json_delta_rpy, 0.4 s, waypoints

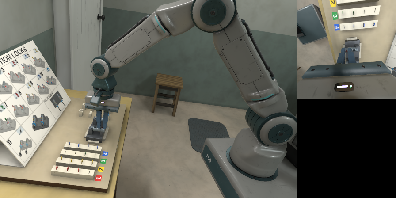R 545 -202 912, 0 0 -100, 98 -22 0, 9. Base. Camera 572 464 1390, -23 -85 -47, -97 19 14

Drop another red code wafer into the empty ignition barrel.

{"arm": {"position": {"x": 56.9, "y": 139.5, "z": -2.9}, "grip": 0.09}}
